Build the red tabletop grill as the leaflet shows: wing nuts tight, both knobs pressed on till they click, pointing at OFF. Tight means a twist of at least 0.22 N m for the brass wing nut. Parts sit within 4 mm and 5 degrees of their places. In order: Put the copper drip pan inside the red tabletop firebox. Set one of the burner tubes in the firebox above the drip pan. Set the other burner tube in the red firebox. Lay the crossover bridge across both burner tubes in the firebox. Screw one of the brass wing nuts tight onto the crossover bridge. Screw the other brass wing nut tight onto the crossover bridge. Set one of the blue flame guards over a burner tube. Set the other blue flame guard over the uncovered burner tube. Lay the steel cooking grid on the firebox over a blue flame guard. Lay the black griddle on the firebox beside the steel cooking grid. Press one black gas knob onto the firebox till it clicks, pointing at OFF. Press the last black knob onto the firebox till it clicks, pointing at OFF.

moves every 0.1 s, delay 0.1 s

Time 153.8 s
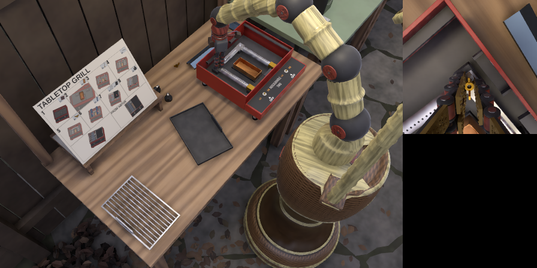C559 R516823540501600500485500599012e568686479

R500500499501559501500
R499500499501559501500
R500500499500501500500
hold
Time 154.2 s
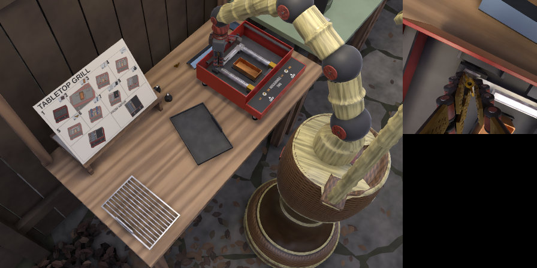C559 R516823539501600499521500598012e568686479

hold
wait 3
R500499498
R501498498
R500498498501507501500
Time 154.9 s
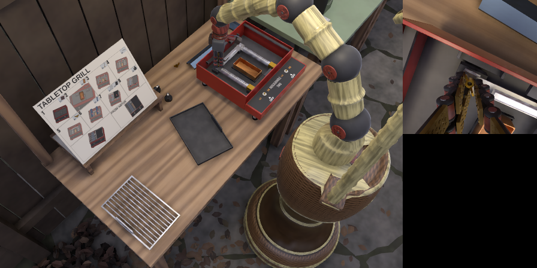C559 R516823539501600499521501598012e569686479

R499500499501526502500
R498502499501545502500
R498502500501555502500
R499502500501557502500
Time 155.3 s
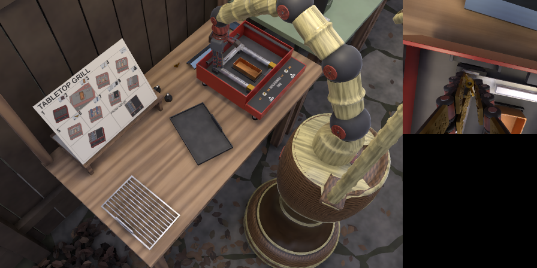C559 R516823539501600499551500586012e569686479

R499502500501557502500
R500502501500557501500
R500502501500557501500
R500502501500557501500
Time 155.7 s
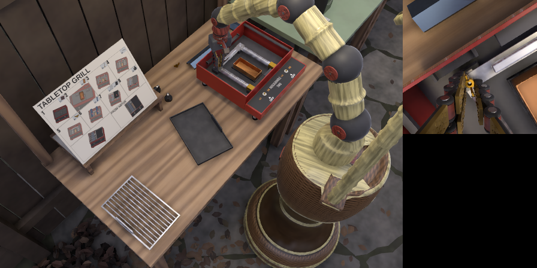C559 R516823539500600500599500515012e569686479

R501502501500557501500
R501502501500557500500
R502502500500557500500
R502502500500556500500
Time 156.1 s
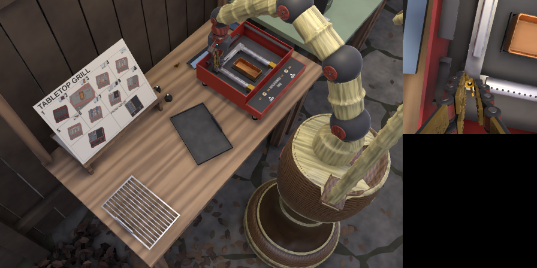C559 R515823539500600500585500448012e569686479

R503502500500556501500
R503502499500557501500
R503502499500557500500
R503502499499557500500
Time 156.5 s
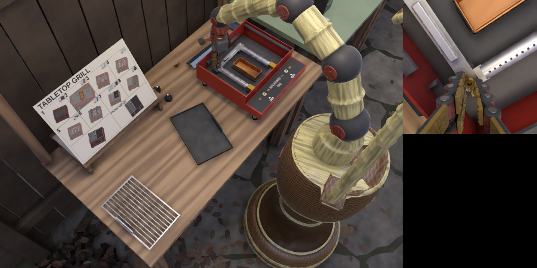C559 R515823539499600500523501403012e569686479

R503502498499557500500
R503502498499551500500
R503502497500530499500
R503502496500511499500
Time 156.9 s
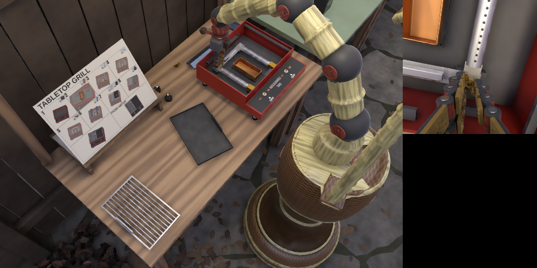C559 R515823540499600501449500414012e569686479

hold
hold
R503502496499500499520
hold
